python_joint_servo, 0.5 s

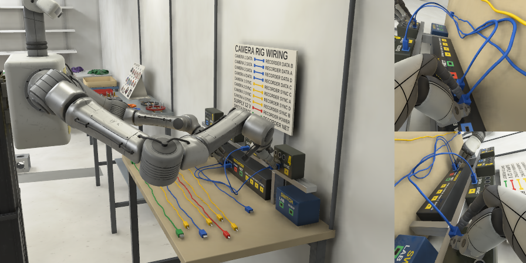R joints 42 55 -33 90 87 -50 -77, 769 -309 172, 64 1 -77, 2 100 3, 4, tips 16 36 133, 17 64 135, 7 49 68, -11 46 60. L joints 44 35 -49 83 66 -35 -65, 775 113 43, 64 -6 -76, 2 100 -6, 3, tips 16 -38 134, 17 -65 135, 7 -48 68, -11 -47 60. Torso joints 822. Base. Camera 57 -1441 652, 35 90 -27, 93 -36 0
right.servo_j([0.731, 0.959, -0.575, 1.575, 1.513, -0.864, -1.338])
right.gripper.move(0.004)
right.move_thumb(0.016, 0.036, 0.133)
right.move_index(0.017, 0.064, 0.135)
right.move_middle(0.007, 0.049, 0.068)
right.move_ring(-0.011, 0.046, 0.060)
left.servo_j([0.763, 0.611, -0.861, 1.444, 1.151, -0.604, -1.133])
left.gripper.move(0.003)
left.move_thumb(0.016, -0.038, 0.134)
left.move_index(0.017, -0.065, 0.135)
left.move_middle(0.007, -0.048, 0.068)
left.move_ring(-0.011, -0.047, 0.060)
torso.move(0.822)
base.move(0.000, 0.000, 0.000)

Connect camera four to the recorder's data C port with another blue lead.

right.servo_j([0.737, 0.952, -0.577, 1.562, 1.515, -0.865, -1.345])
right.gripper.move(0.007)
right.move_thumb(0.016, 0.034, 0.133)
right.move_index(0.017, 0.067, 0.135)
left.servo_j([0.767, 0.607, -0.862, 1.433, 1.158, -0.602, -1.140])
left.gripper.move(0.006)
left.move_thumb(0.016, -0.036, 0.133)
left.move_index(0.017, -0.067, 0.135)
